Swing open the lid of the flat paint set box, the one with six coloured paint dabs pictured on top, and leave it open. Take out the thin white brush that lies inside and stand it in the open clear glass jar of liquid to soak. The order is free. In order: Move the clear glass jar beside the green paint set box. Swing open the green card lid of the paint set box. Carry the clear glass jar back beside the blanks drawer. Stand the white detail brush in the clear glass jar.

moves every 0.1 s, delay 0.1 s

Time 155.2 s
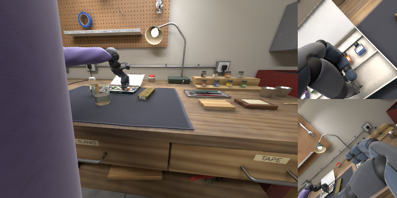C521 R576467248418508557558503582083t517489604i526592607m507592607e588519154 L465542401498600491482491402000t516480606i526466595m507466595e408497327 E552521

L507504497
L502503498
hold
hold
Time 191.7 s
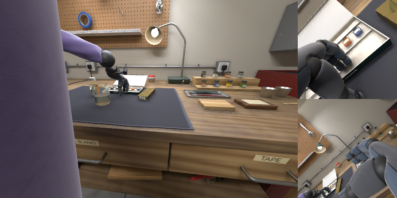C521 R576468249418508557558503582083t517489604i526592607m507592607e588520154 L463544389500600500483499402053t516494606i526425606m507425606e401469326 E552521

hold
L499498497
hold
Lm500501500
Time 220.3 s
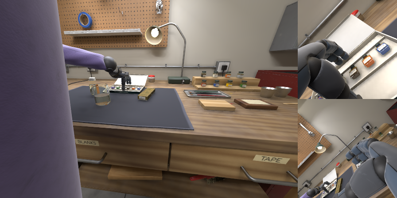C521 R576468248418508557558503582083t517489604i526592607m507592607e588520154 L463541409505596527483527405082t517511604i526408607m507408607e402486326 E552521

L500494498
L500490498
L499487499
L499488499
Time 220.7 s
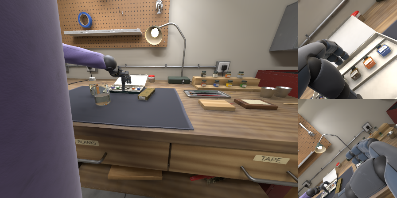C521 R576468248418508557558503582083t517489604i526592607m507592607e588520154 L464539409505596527483527405082t517511604i526408607m507408607e401484326 E552521

L500492498
hold
hold
L499498499
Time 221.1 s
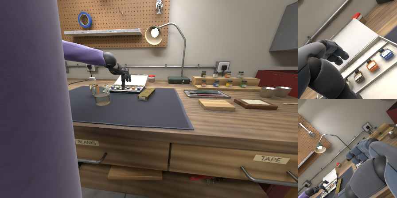C521 R576468249418508557558503582083t517489604i526592607m507592607e588520154 L464537409505596527483527405082t517511604i526408607m507408607e401483326 E552521

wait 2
L488498502
L477498505
L472498506
L472498505
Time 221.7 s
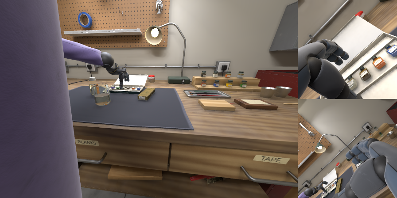C521 R575468248418508557558503582083t517489604i526592607m507592607e588520154 L457537411505596527483527405082t517511604i526408607m507408607e400475326 E552521

L474500505
L477502504
L483505503
L488505501
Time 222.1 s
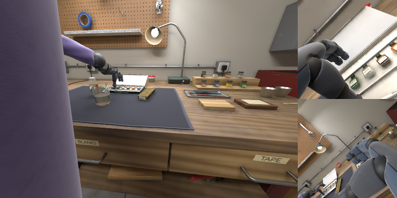C521 R576468249418508557558503582083t517489604i526592607m507592607e588520154 L447538414505596527483527405082t517511604i526408607m507408607e399469325 E552521

L492506500
L494504500
L498502500
L500499500
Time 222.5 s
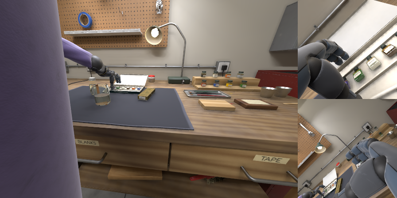C521 R576468249418508557558503582083t517489604i526592607m507592607e588520154 L444541415505596527483527405082t517511604i526408607m507408607e399471325 E552521

L501498500
L501498501
L501498501
L500498501
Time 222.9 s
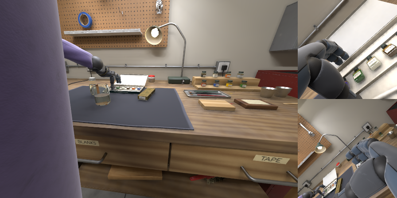C521 R576468249418508557558503582083t517489604i526592607m507592607e588520154 L444541416505596527483527405082t517511604i526408607m507408607e400473326 E552521

L500498501
L501498501
L501498501
L500498500
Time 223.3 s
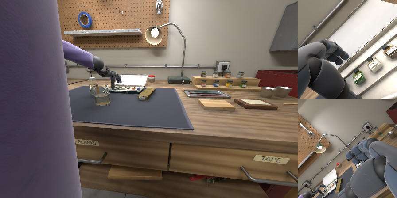C521 R576468249418508557558503582083t517489604i526592607m507592607e588520154 L445541417505596527483527405082t517511604i526408607m507408607e400475326 E552521

hold
L500497499
L501494497
L503490495
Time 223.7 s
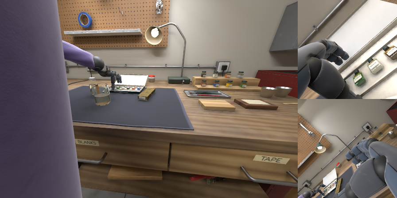C521 R576468249418508557558503582083t517489604i526592607m507592607e588520154 L445541417505596527483527405082t517511604i526408607m507408607e400475326 E552521

L503488495
L502489495
L501493496
L500496497
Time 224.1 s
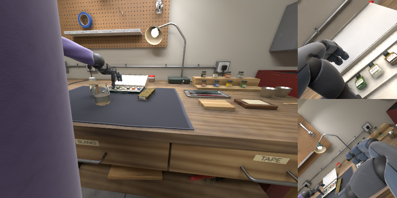C521 R576468249418508557558503582083t517489604i526592607m507592607e588520154 L446537416505596527483527405082t517511604i526408607m507408607e400471325 E552521

hold
hold
L507498487496500500500t500486502i500512500m500512500e503493502
L514499477492500500500
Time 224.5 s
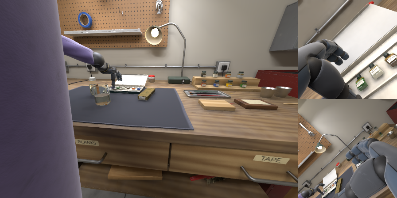C521 R575468249418508557558503582083t517489604i526592607m507592607e588520154 L447537414505597524483525405082t517508605i526411607m507411607e400469325 E552521

L517498473491501500500t500487501i500511500m500511500
L517498472490501500500
L516499472490500500500i500504500m500504500
L516499473490500500500t500498500i500504500m500504500
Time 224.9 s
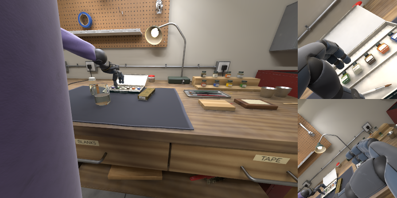C521 R575467248418508557558503582083t517489604i526592607m507592607e588520154 L454537404505599512482513402058t517495606i526421607m507421607e401464325 E552521

L516500473491500500500t500503500m500502500
L514502474492500500500t500491500i500511499m500507499
L511505478t500498500i500503500m500501500
L507507484t501486499i500510499m500505500
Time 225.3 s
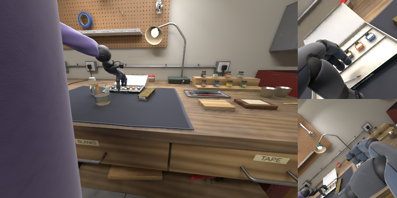C521 R576467248418508557558503582083t517489604i526592607m507592607e588520154 L461538393505600500483500402048t517492606i526428606m507428606e401463325 E552521

L504507489t500503499i500497500m500497500
L502506493
L501503495
hold
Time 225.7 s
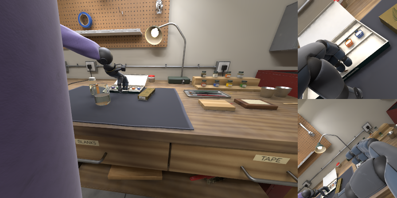C521 R576467248418508557558503582083t517489604i526592607m507592607e588520154 L463541389505600499483500402050t517492606i526426606m507426606e401465325 E552521

hold
hold
L499498499
hold
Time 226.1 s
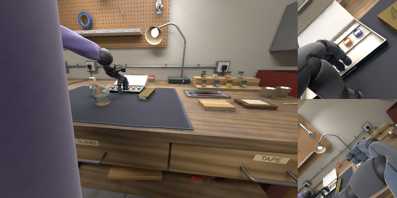C521 R576467248418508557558503582083t517489604i526592607m507592607e588520154 L463542389505600499483500402052t517494605i526426606m507426606e401465325 E552521

L498498499
hold
L499498499
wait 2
L500500498
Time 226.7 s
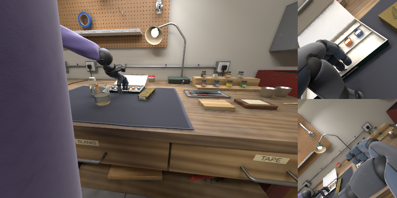C521 R576467249418508557558503582083t517489604i526592607m507592607e588520154 L462541389505600499483500402052t517494605i526426606m507426606e401465325 E552521

L501502498
L500502499
L499501499
hold
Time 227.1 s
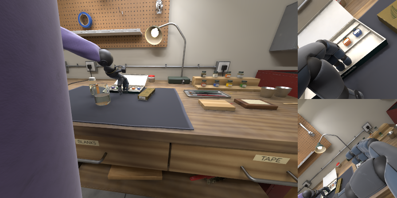C521 R576467249418508557558503582083t517489604i526592607m507592607e588520154 L463543389505600499483500402052t517494605i526426606m507426606e400466326 E552521

L500500498
L500500498
L499500498
hold
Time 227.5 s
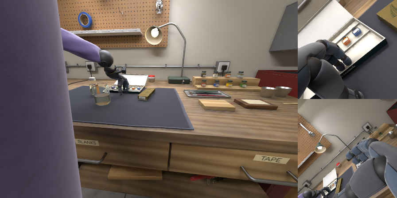C521 R576467249418508557558503582083t517489604i526592607m507592607e588520154 L463543389505600499483500402052t517494605i526426606m507426606e400467326 E552521

hold
hold
hold
L499499499
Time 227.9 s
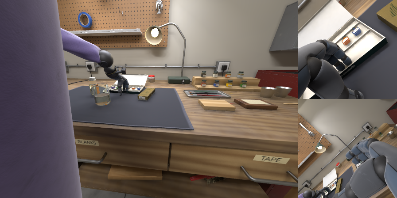C521 R576467248418508557558503582083t517489604i526592607m507592607e588520154 L463544389505600499483500402052t517494605i526426606m507426606e400467326 E552521

hold
hold
hold
L500499499
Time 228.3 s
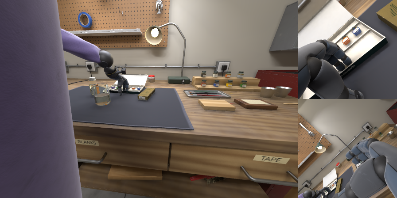C521 R576467248418508557558503582083t517489604i526592607m507592607e588520154 L463544389505600499483500402052t517494605i526426606m507426606e400467326 E552521

hold
hold
L500498499
hold
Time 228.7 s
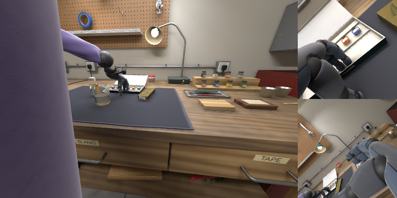C521 R576467248418508557558503582083t517489604i526592607m507592607e588520154 L463544389505600500483500402052t517494605i526425606m507425606e400468326 E552521

L500499499
hold
hold
hold
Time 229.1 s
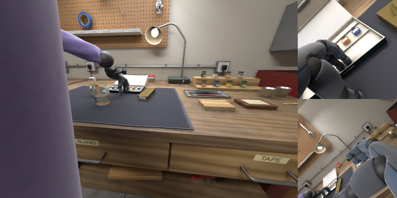C521 R576467248418508557558503582083t517489604i526592607m507592607e588520154 L463544390505600500483500402052t517494605i526425606m507425606e400469326 E552521

hold
hold
Lm500501500
hold
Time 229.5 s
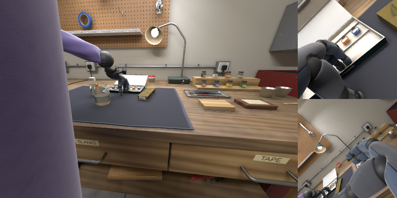C521 R576467248418508557558503582083t517489604i526592607m507592607e588520154 L463544390505600500483500402052t517494605i526425606m507425606e400469326 E552521

hold
L499497498
L499495498
L500493498
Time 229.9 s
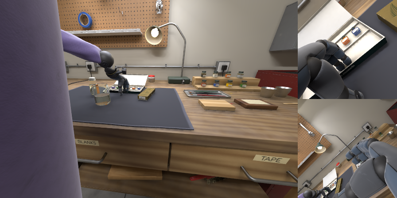C521 R576467249418508557558503582083t517489604i526592607m507592607e588520154 L463544390505600499483500402053t517494605i526426606m507426606e400468326 E552521

L500493499
L498495499500495501500
L496497499500490503500m500500501
L496499498500489504500m500500501
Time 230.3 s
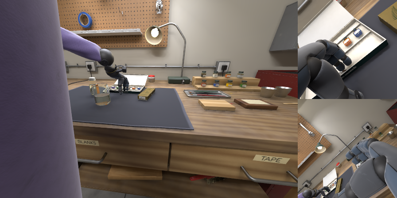C521 R576467248418508557558503582083t517489604i526592607m507592607e588520154 L463542390504600499488500401052t517494605i526426606m507426606e400469326 E552521

L495499498500488504500m500500501
L495498498500487504500m500500499
L495498498500489504500m500500499
L496499498500493503500
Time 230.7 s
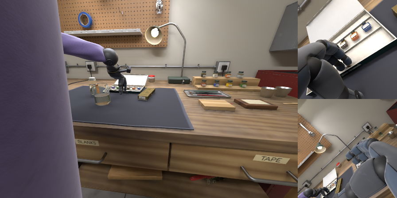C521 R576467248418508557558503582083t517489604i526592607m507592607e588520154 L461542389498600499506499400053t517494605i526425607m507425607e400481326 E552521

hold
hold
hold
L499500499501501500500
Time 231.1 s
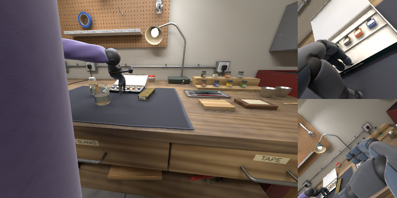C521 R576467248418508557558503582083t517489604i526592607m507592607e588520154 L461542389496600499510499400053t517494605i526425606m507425606e401484326 E552521

L498501499501502500500
L498501498500503500500
L498500498
L499501498500501500500
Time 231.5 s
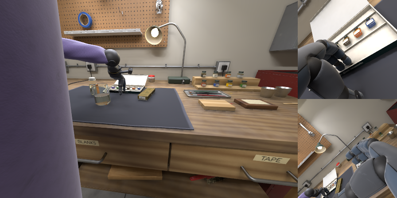C521 R576467248418508557558503582083t517489604i526592607m507592607e588520154 L460543389496600500507500400053t517494605i526425606m507425606e400482326 E552521

L499500499500501500500
L498499499500502500500
L498499498500503500500
L498499498500503500500
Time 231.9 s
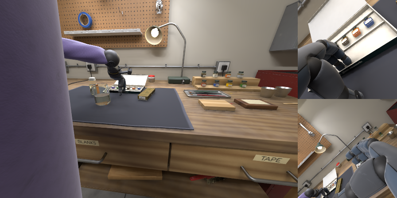C521 R576468248418508557558503582083t517489604i526592607m507592607e588520154 L460543390496600500504500400053t517494605i526425606m507425606e400480326 E552521

L498499498500503500500
L498499499500503500500
L498499499500503500500
L498499499500502500500i500501501
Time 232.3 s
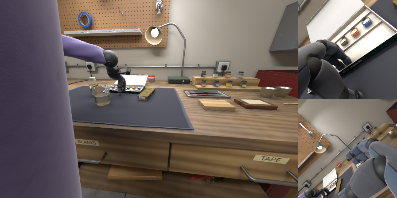C521 R576468248418508557558503582083t517489604i526592607m507592607e588520154 L460544390495600500500500400053t517494605i526425606m507425606e400476326 E552521

L498499498500502500500
hold
hold
hold
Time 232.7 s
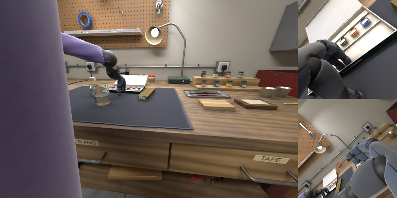C521 R576467248418508557558503582083t517489604i526592607m507592607e588520154 L460544390495600500498500400053t517494605i526425606m507425606e400474326 E552521

Lm500501500
hold
hold
L499499499499501500500i500501501
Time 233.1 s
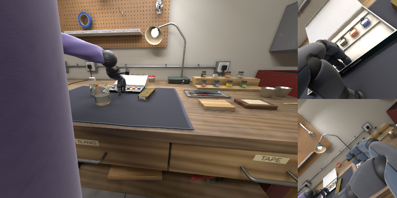C521 R576468249418508557558503582083t517489604i526592607m507592607e588520154 L460544390495600500498500400053t517494605i526425607m507425607e400474326 E552521

L499498499499502500500
L499498499500502500500i500501501
L498499499500502500500
L498498499500502500500
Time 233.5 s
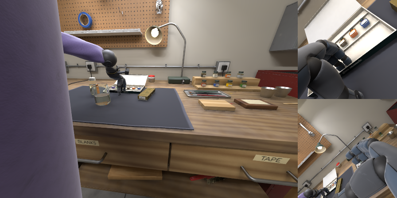C521 R576468249418508557558503582083t517489604i526592607m507592607e588520154 L460543390495600500495500400052t517494605i526426607m507426607e400473326 E552521

L498498499500502501500
L499498499500502501500
L499498499500502500500
L499498499500502500500
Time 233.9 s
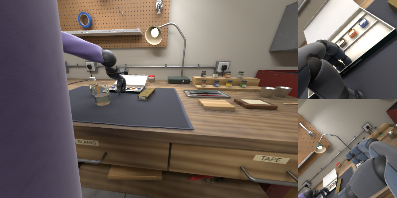C521 R576467249418508557558503582083t517489604i526592607m507592607e588520154 L459543390495600500492500400052t517494605i526426607m507426607e400472326 E552521

L498498499500502500500m500499500
L499498499500502500500i500499500
L499498499
L499498499500502501500
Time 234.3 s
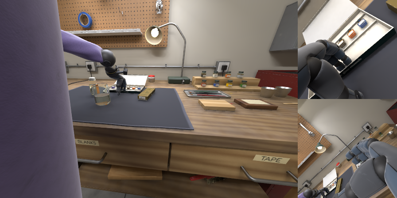C521 R576467248418508557558503582083t517489604i526592607m507592607e588520154 L459543391494600500489500401052t517494605i526426607m507426607e401471326 E552521

hold
L499498499
hold
hold
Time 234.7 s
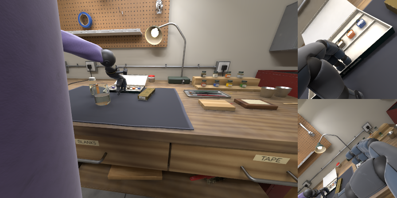C521 R576467248418508557558503582083t517489604i526592607m507592607e588520154 L459543391494600500488499401053t517494605i526425607m507425607e401471326 E552521

L498494498e501492500
L499490498500499499500
L500487498501494498500
L500487498501487497500
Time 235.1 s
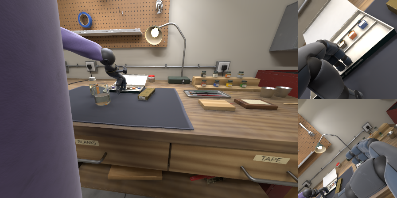C521 R576467248418508557558503582083t517489604i526592607m507592607e588520154 L459541391494600500489500401053t517494605i526425607m507425607e401468326 E552521

L501487498500484496500
L500488498500485496500
L499492498500491497500
L499496498500497499500
